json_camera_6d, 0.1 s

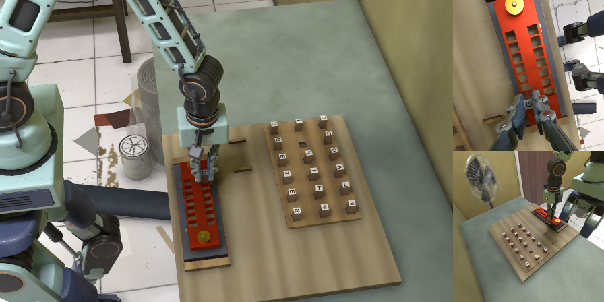R -48 45 1339, -1 62 78, -99 10 -9, 14. Base. Camera 1162, 0 -62 -78
{"arm": {"position": [-0.048, 0.045, 1.339], "rotation": [0.137, 0.774, -0.618, -0.990, 0.101, -0.094], "gripper": 0.014}, "base": [0.000, 0.000, 0.000]}

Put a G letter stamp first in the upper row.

{"arm": {"position": [-0.048, 0.048, 1.344], "rotation": [0.138, 0.774, -0.617, -0.990, 0.102, -0.093], "gripper": 0.000}, "base": [0.000, 0.000, 0.000]}
